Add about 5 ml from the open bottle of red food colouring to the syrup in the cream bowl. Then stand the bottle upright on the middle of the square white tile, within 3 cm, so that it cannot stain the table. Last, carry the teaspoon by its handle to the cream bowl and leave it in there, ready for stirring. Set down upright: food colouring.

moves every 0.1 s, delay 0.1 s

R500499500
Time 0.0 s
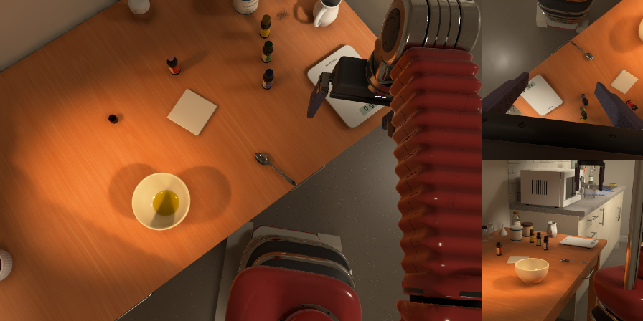C578 R550658304500600501401500515128

R496502503501498501500
R489508508504496502495
R483515513506493503500
R478519517508490504496
R473523521510489506500
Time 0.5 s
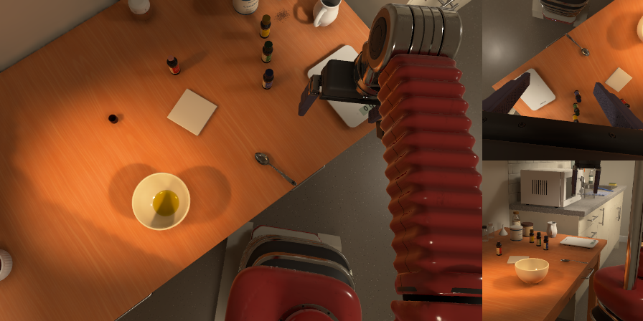C578 R544663309496600507400496507119

R469526524511488506496
R467527525511487506500
R467527525512486507496
R467527524512486507500
R467527524512487507496
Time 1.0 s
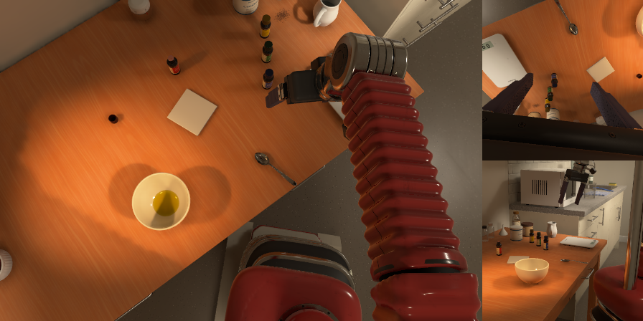C578 R528678322482595524403486481111

R467526524512487507500
R467526524512487507496
R466526524512487507500
R466526524512486507496
R467526524512486507500
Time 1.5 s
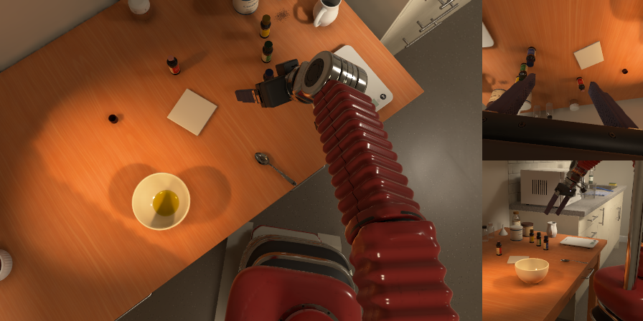C578 R510693335464586536413482455099

R467526524512487507496
R467525523512487507500
R466525523512487507496
R466525523512486507500
R467525523513486507496
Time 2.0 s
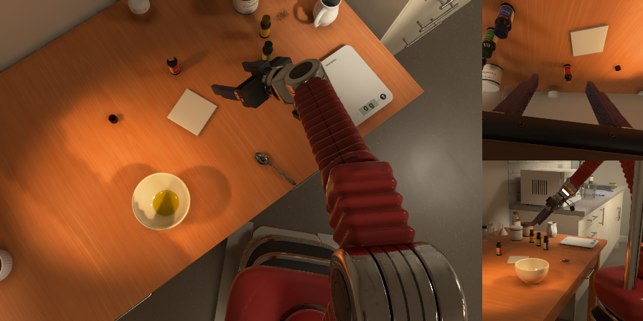C578 R492708348445573541429485431091

R466525523513487508500
R465526523512487507495
R465527523511487507500
R464529522510488506496
R465529521509491505500
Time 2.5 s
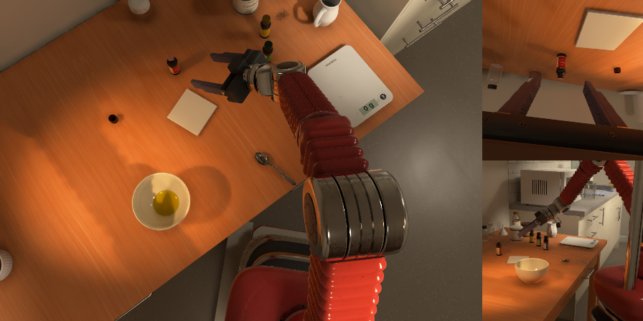C578 R474723360428557539450495414078

R467528518507494504500
R474523513504496503500
R483516509502498502500
R490507505
R495502502501500501497
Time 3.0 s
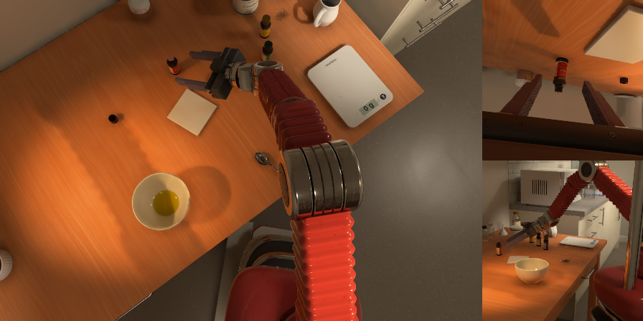C578 R460736368422550536458500409078

R499499500501500500497
R501499500500501500497
hold
R500499499500500500500
hold
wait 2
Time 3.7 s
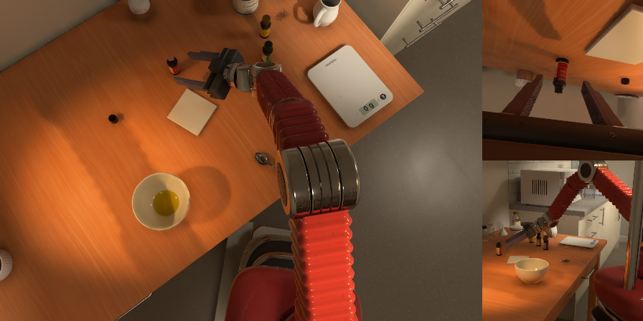C578 R460736368422550537458500409075

hold
R500498500
R500497500
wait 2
R499499500500500500494
R495503502
R491507505
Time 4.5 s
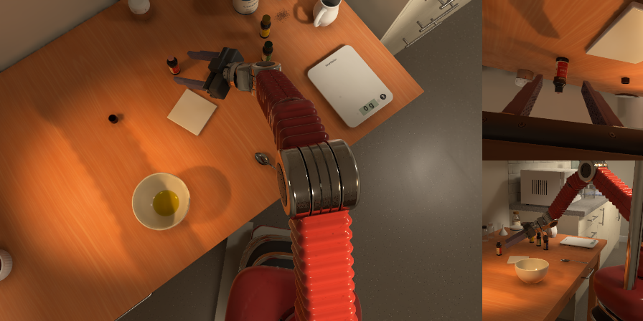C578 R459736369422550537458500409075

R486511509
R482512511
R482512510500500500494
R485509508
R489506505500500500494
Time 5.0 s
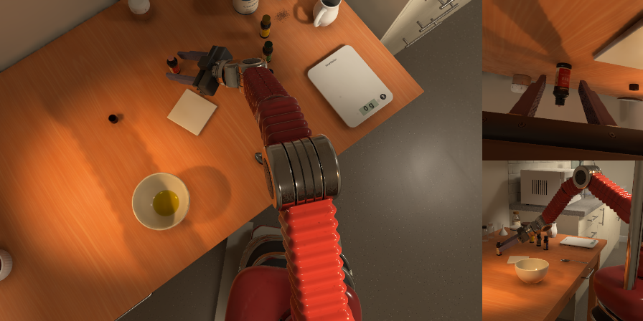C578 R451743374421550536458500409063

R491504503
R495501502501500500494
hold
R501499500500501500494
hold
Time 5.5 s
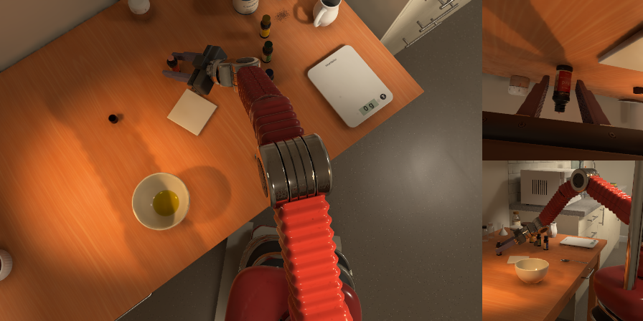C578 R448745375421550536458500409047

R500498499500500500494
hold
R500499500500500500494
hold
R500499500500500500494
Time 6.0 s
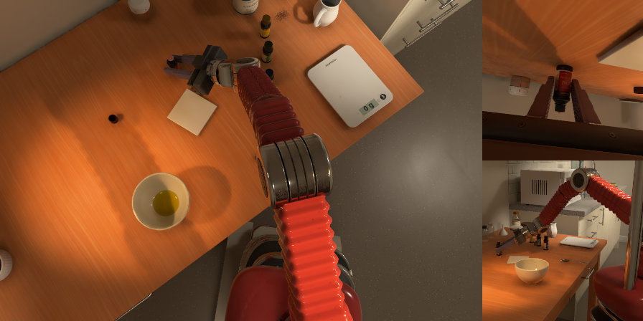C578 R448745375422550537458500409033

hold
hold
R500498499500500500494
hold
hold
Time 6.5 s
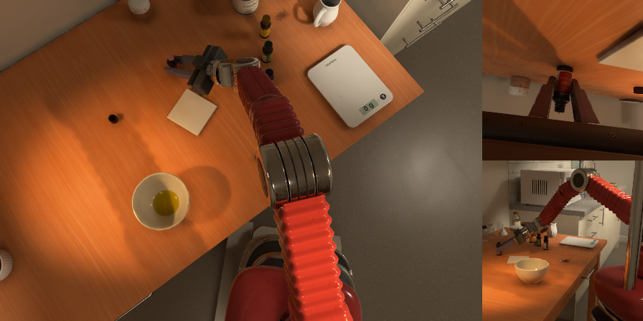C578 R448744375422550537458500409030

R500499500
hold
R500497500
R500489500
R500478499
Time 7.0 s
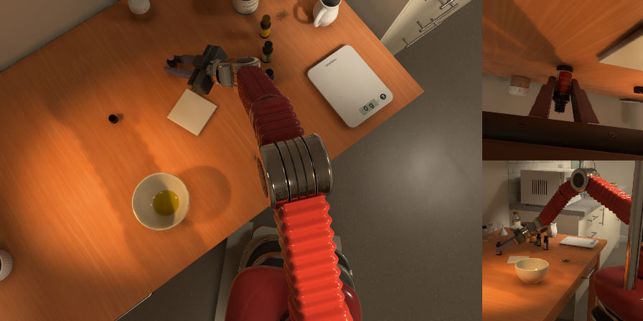C578 R448744375422550537458500409030

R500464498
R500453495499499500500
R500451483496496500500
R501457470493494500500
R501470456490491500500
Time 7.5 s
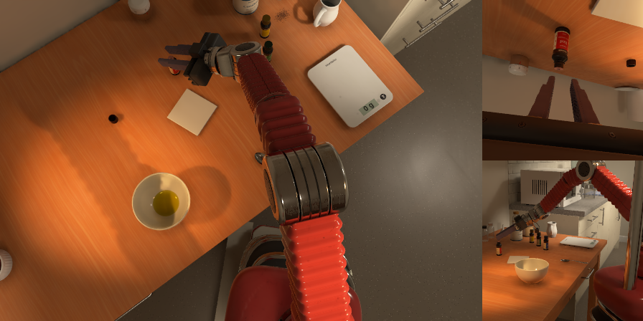C578 R448723370421551533460497408030

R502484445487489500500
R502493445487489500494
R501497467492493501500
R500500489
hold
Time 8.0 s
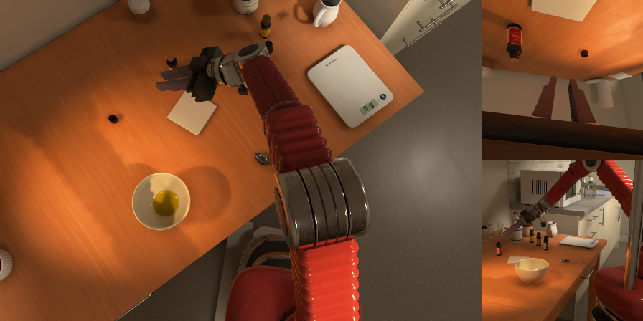C578 R449717349417554512473480406020

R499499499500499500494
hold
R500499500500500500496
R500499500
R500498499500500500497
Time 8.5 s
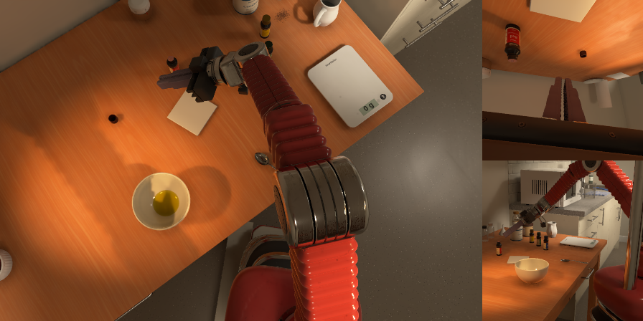C578 R449717349417554511474480405006

R500499500500500500514
R502503504501502500500
R504508508503505500536
R508513514505508499500
R511519520507510499540
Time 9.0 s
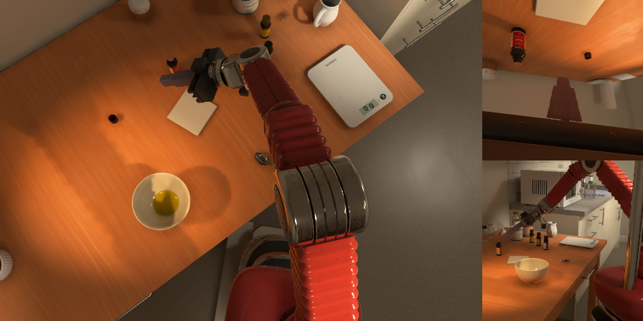C578 R450720351417554517470483406002

R512523524508513499540
R513525526508514499540
R513522524508513499540
R513520521507512499540
R510514516505509499534
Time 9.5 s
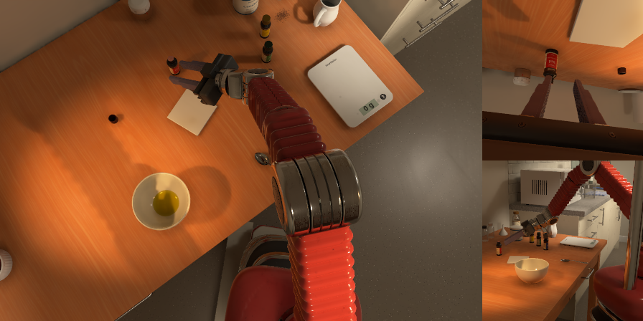C578 R457732364425551542449496414047

R506509510504506499500
R503504505
hold
R500498500500501500500
hold
